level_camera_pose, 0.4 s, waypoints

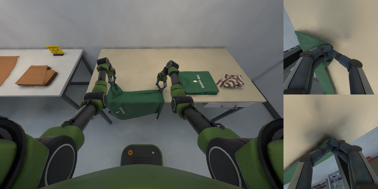R 177 755 540, 0 91 -40, 84 -21 -49, 0, tips 0 -5 141, 12 7 144, -12 7 144. L -273 747 598, 0 94 -34, 28 33 90, 0, tips 0 6 142, 12 -6 144, -12 -4 143. Base. Head 0 57. Camera 1606, 0 84 54, 100 0 0
R544689385500591460584479451000t500500500i500500500m500500500 L432687399500594466528533590000t500500500i500500500m500500500 B500500500 E500500

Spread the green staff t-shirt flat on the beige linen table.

Rt500519488i500484491m500484491 Lt500479487i500518491m500516491 B570486500 E499500
